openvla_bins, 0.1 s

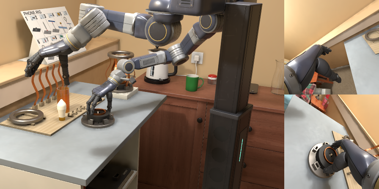R -190 74 1582, -18 95 26, -76 3 -65, 80, tips 15 -1 125, 24 94 126, 6 95 125, -10 42 56, -22 42 51. L -296 -56 1112, -24 91 33, 96 26 -2, 96, tips 15 12 123, 21 -106 124, 4 -106 125, -13 -107 122, -28 -104 102. Base. Camera 637, 4 -95 -32

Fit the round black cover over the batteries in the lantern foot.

128 130 129 128 128 128 175 128 128 128 128 128 128 128 128 128 128 128 128 128 128 128 128 128 128 128 128 128 255 128 128 128 128 128 128 128 128 128 128 128 128 128 128 128 128 128 128
